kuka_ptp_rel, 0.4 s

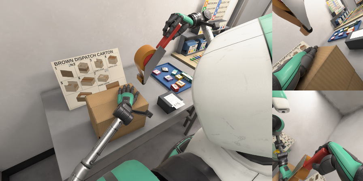R joints 57 48 -7 82 133 -91 -48, 464 -247 478, 5 75 -66, 4 66 75, 16, tips 16 28 125, 24 59 126, 4 60 125, -10 43 56, -22 41 51. L joints 37 30 -59 118 10 -53 38, 464 -60 137, 34 -24 -91, -73 54 -42, 30, tips 55 -103 75, 27 -143 97, 4 -154 101, -18 -146 97, -40 -123 85. Torso joints 281. Base. Camera 48 226 692, 59 -46 -66, -56 -82 7

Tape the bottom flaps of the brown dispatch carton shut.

R: PTP_REL {A1 -0.81, A2 -5.10, A3 -4.73, A4 11.05, A5 -6.47, A6 12.39, A7 5.40}
R: GRIP(1.8)
L: GRIP(26.1)
